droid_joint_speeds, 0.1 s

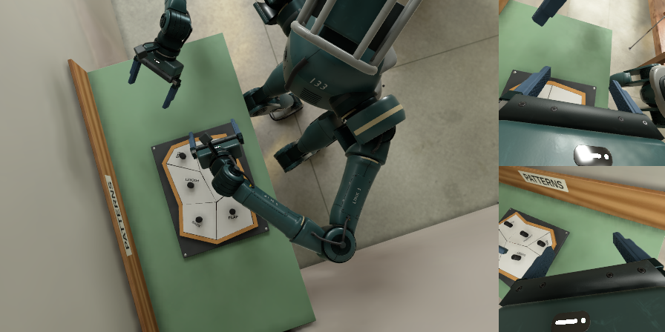R joints 95 64 -82 126 -116 60 46, 503 -183 149, 71 30 -63, 40 -92 0, 110. L joints 96 41 -86 106 -50 58 -45, 405 3 146, -16 -74 -65, -98 21 0, 110. Torso joints 293. Base. Camera 438 234 1154, -7 -9 -99, -86 51 1

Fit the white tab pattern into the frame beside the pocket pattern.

done
